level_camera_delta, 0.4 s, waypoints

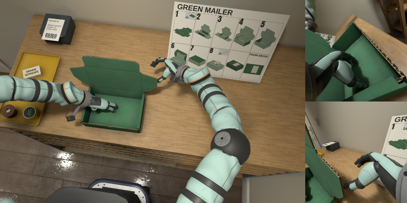R 12 817 420, -74 66 -9, -12 1 99, 60, tips 13 3 104, 17 75 106, 3 76 105. L -197 936 304, 0 100 1, -100 0 -6, 58, tips 9 -4 104, 18 -74 105, 3 -74 105. Base. Camera 950, 0 94 35, 100 0 0

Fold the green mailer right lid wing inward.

R495497483500499500499t500500500i500500500m500500500 L498512499499500499501t504500501i500499500m500498501 B500500500
